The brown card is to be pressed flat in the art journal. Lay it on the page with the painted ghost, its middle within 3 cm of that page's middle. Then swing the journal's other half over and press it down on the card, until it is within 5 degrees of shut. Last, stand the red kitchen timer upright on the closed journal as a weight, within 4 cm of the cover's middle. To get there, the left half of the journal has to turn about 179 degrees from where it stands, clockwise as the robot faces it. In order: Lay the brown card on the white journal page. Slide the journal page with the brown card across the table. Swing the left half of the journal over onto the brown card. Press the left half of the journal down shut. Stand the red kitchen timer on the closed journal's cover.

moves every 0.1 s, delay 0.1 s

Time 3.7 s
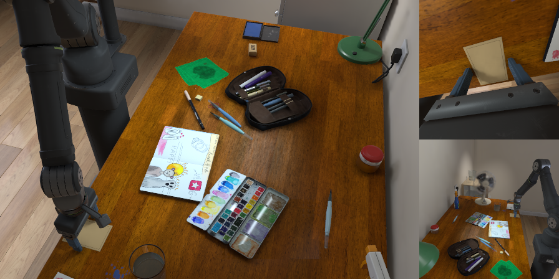C549 R423724366500600500474500403082

R500503500
hold
hold
R500503500500500500497
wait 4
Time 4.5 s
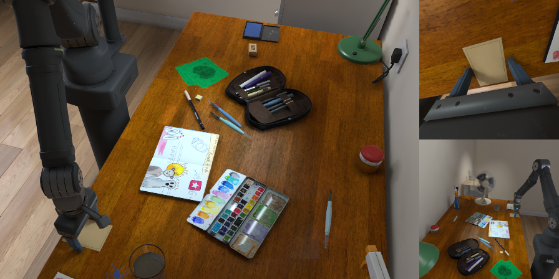C549 R423725365500600500474500403082

R500503501500500500497
hold
R500503501500500500497
hold
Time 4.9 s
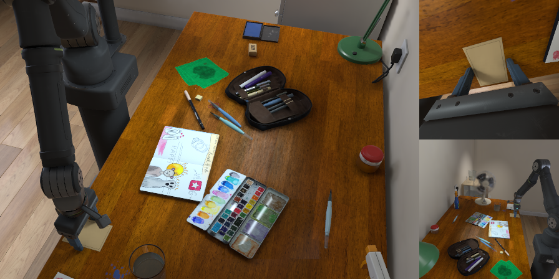C549 R423725365500600500474500403075

R500503501500500500497
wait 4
R500498500
R500492501
R503481502
R508473505
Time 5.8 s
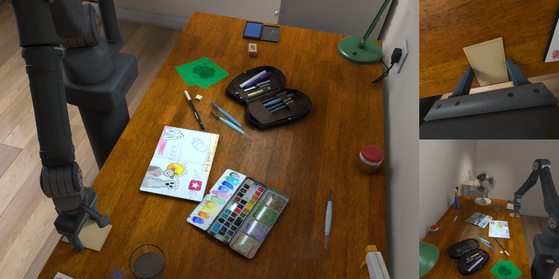C549 R423724366500600500474500403073

R520477514500499500500
R532487524
R539495530500499500500
R542498531500498500500
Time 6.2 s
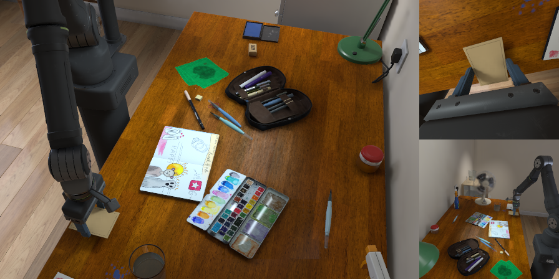C549 R431715371500600500475500403073

R541500531
R542499531501498500500
R541500531
R542500531500498499500
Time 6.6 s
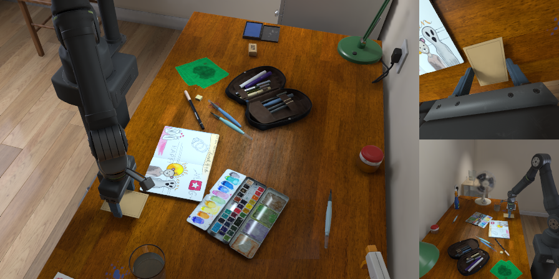C549 R448714385499600500477500403073

R541500531500498499500
R541500530
R540502530
R536504527500499500500
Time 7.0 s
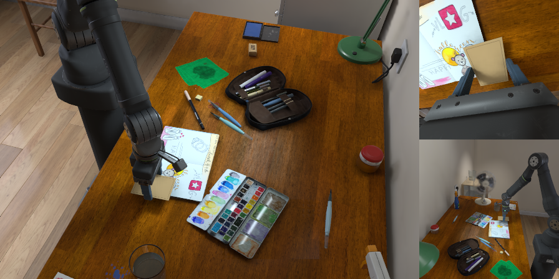C549 R466714398500600500479500402073

R525511519
R515517511
R506516504
R502511501501500499509
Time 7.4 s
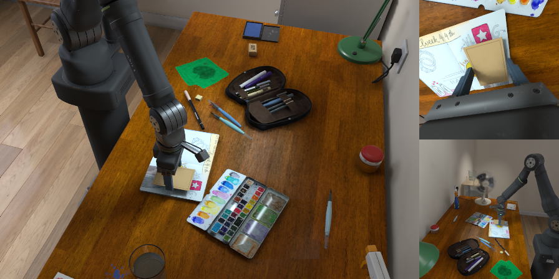C549 R477719406499600499480499402073

hold
R499502500500500500500
hold
R500500500
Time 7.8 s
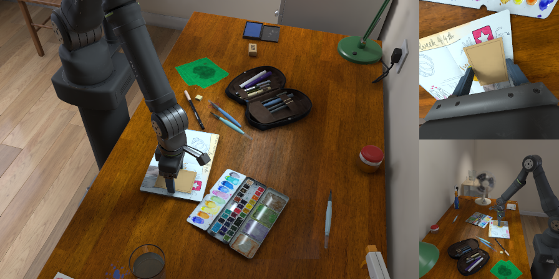C549 R477721406500600500480500402079

hold
hold
R500502500
R500504500
R500506500
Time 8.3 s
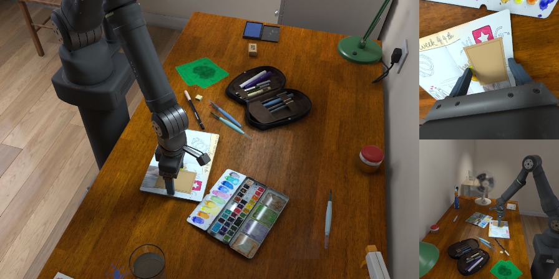C549 R477722406500600500480500402082

R500507500
R500508500
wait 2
R498508499
R495508498
R489508496
R483508494
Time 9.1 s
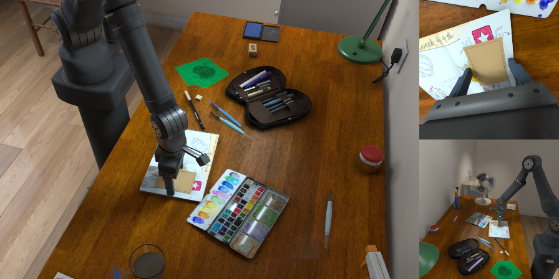C549 R477722406500600500480500402082

R478508493
R475508492
R471508491
R469508490
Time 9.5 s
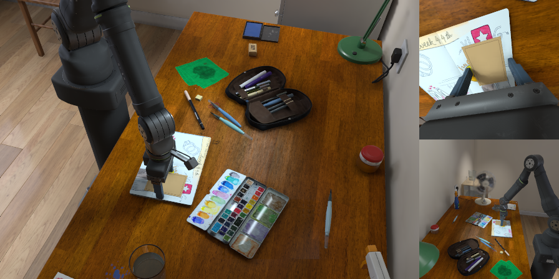C549 R469722403501600500480500402082

R468508490
R469508489
R469508489
R469508490
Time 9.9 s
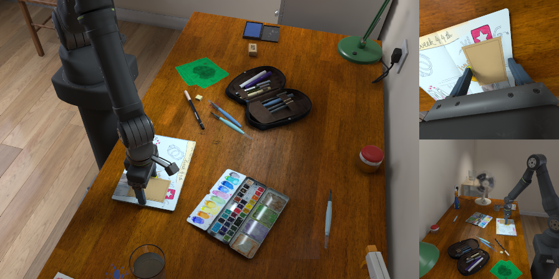C549 R457722398501600500480500402082

R469508490
R468508490
R468508490
R469508490
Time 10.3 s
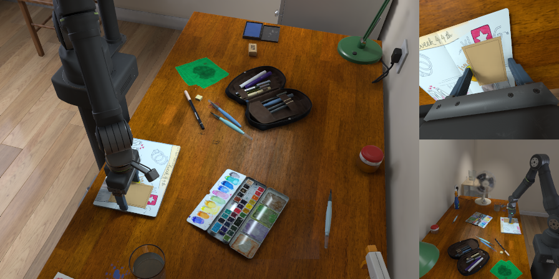C549 R445722393501600500480500402082

R470508490
R472508491
R477508493
R482508495
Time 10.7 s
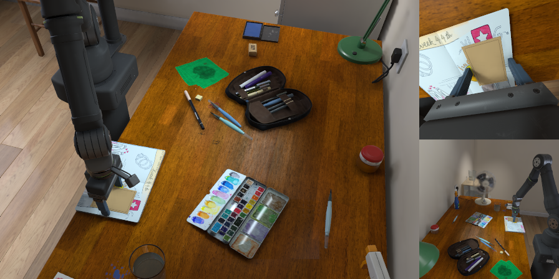C549 R435722389501600500480500402082

R486508496
R490507498
R495503500
R498497501
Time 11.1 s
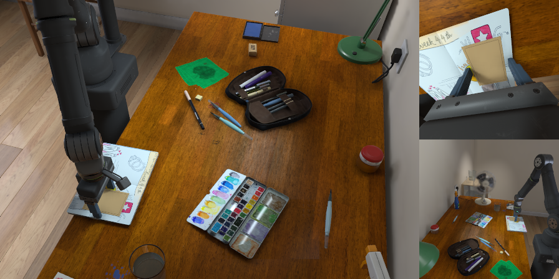C549 R431722388501600500480500402082

R499491502
R499484504499500500472
R499482514498500501500
R498483525495501502500
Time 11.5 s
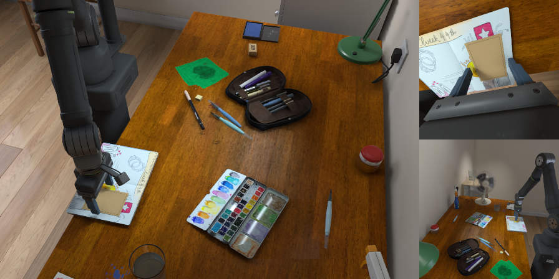C549 R430718389500600499480499402082

R496490537492501504500
R495496542489501505500
R495499538489500505500
R496500532490500504500
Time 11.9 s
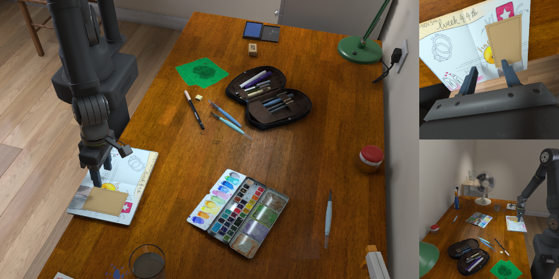C549 R428714404494599486479485403054

R497501527490501504500
R497500526490501504500
R497500524491501504500
R497500524491501504500
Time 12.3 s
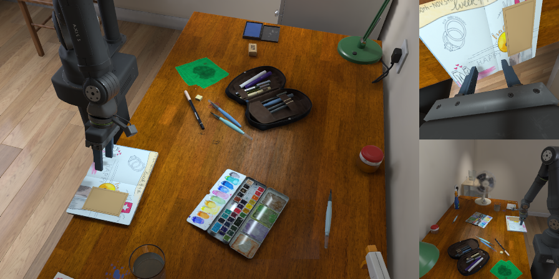C549 R427714416489595472480471407054

R498500522491501503500
R497499526489501504500
R496499533487501505500
R496500536485501506500
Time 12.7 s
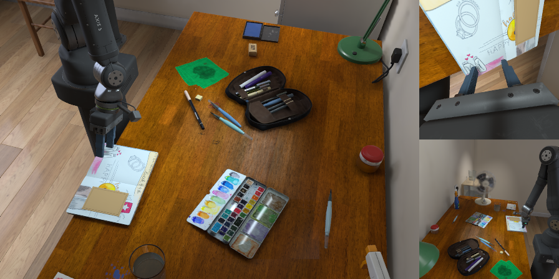C549 R425714427483590459481456412054

R495504531486501505500
R495507523487501504500
R496508510491501503500
R498508501494501502500
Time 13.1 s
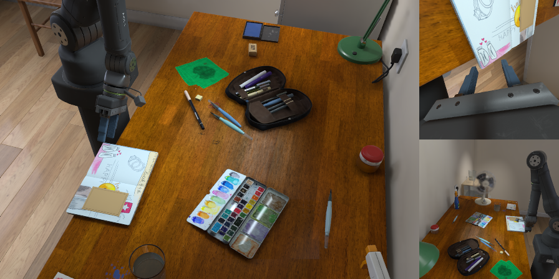C549 R423716438477579443484439423054

hold
R499502500499500501500
hold
hold
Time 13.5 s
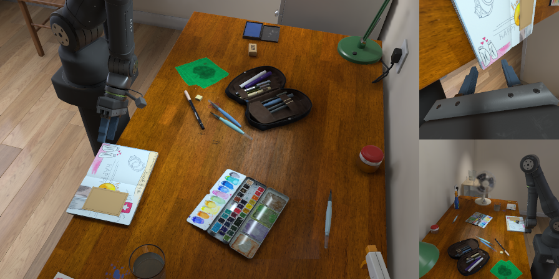C549 R423717438475576440485436425054

R498505497
R497510495500501500500
R495514492
R495514490
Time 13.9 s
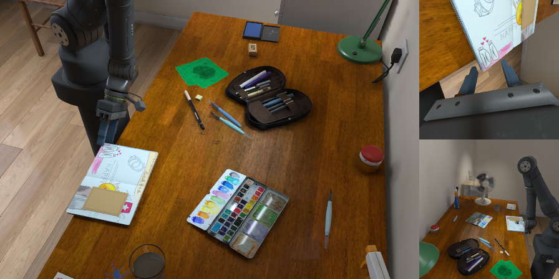C549 R422720437475576440484436425054

R495515489
R496512491
R497503493
R498492495
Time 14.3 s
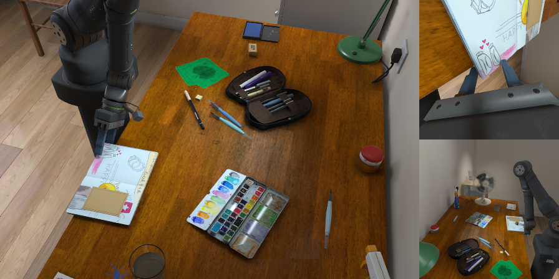C549 R420725432474576440484436425054

R500480497
R500472498
R499467496
R498464493
